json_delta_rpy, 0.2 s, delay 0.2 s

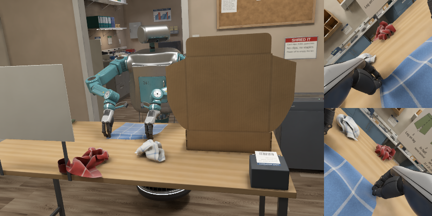R 655 -106 15, 6 0 -100, 100 1 6, 0, tips 15 45 124, 22 55 126, 3 51 126. L 656 130 14, 6 -1 -100, -100 -3 -6, 0, tips 14 -50 120, 21 -56 125, 3 -54 123. Base. Camera 1922 568 536, -93 -27 -27, -26 96 -7

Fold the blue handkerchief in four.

{"right": {"position": {"x": -0.5, "y": -0.2, "z": 5.5}, "thumb": {"thumb_x": 3.1, "thumb_y": 25.3, "thumb_z": -12.3}, "index": {"index_x": -2.3, "index_y": -13.9, "index_z": -8.0}, "middle": {"middle_x": 0.1, "middle_y": -6.7, "middle_z": -5.6}}, "left": {"position": {"x": -1.3, "y": 0.5, "z": 5.2}}}
